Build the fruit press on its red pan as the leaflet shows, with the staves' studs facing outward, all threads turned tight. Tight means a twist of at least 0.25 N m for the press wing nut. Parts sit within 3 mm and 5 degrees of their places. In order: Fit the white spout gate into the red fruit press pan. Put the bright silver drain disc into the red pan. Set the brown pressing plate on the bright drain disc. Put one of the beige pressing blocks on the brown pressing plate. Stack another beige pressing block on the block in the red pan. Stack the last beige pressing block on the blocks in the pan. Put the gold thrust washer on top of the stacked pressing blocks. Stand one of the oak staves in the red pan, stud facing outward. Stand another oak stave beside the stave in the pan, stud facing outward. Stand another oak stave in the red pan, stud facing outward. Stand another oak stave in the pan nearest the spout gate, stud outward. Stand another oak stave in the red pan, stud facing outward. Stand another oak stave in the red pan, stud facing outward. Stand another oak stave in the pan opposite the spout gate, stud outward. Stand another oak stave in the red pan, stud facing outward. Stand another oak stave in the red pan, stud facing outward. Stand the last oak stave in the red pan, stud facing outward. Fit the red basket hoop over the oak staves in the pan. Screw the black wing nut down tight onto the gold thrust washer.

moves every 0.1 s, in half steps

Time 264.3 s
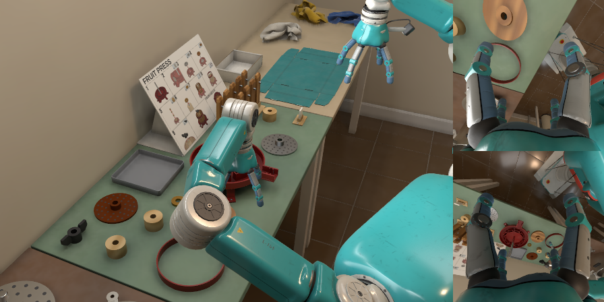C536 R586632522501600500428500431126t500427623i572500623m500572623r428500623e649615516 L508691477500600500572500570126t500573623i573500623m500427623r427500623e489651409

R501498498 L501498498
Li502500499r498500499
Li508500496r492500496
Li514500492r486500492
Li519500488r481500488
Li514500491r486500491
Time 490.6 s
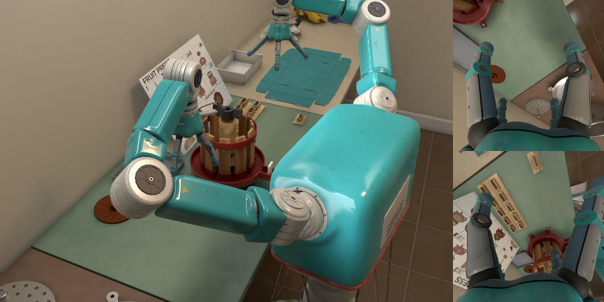C536 R543672623500600500490500400126t500427623i596500609m500573623r405500610e614633614 L476670483500600501593501463126t500573623i573500623m500427623r427500623e462640416

L444502422500478500500e521518420
L459502446499488502500
L475500466
L491498484
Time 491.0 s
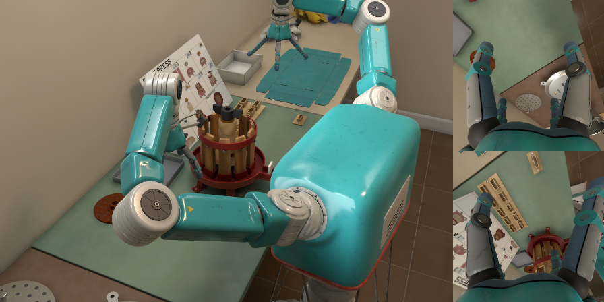C536 R542671623500600500490500400126t500427623i596500609m500573623r405500610e614633614 L466671470499600501596501473126t500573623i573500623m500427623r427500623e465643403

hold
hold
hold
hold
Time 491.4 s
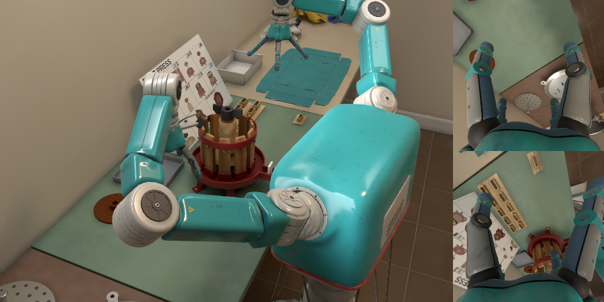C536 R543671623500600500490500400126t500427623i596500609m500573623r405500610e614633614 L466671470499600501596501473126t500573623i573500623m500427623r427500623e465643402

hold
hold
hold
hold
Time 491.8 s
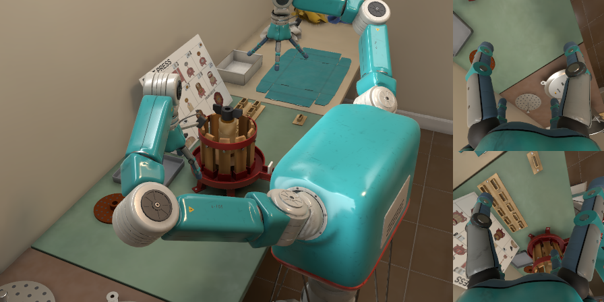C536 R543671623500600500490500400126t500427623i596500609m500573623r405500610e614633614 L467671470499600501596501473126t500573623i573500623m500427623r427500623e465643402

hold
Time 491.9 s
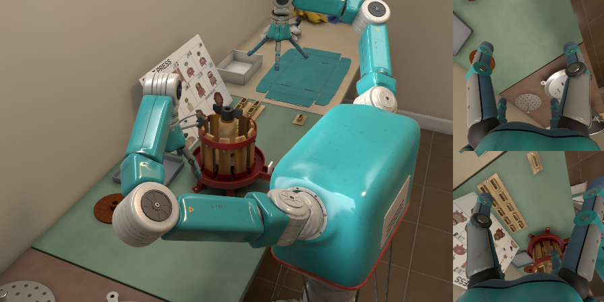C536 R543671623500600500490500400126t500427623i596500609m500573623r405500610e614633614 L467671470499600501596501473126t500573623i573500623m500427623r427500623e465643402

hold
hold
hold
hold
hold
hold
hold
hold
hold
hold
hold
hold
hold
hold
hold
hold
hold
hold
hold
hold
hold
hold
hold
Rr499500499
done
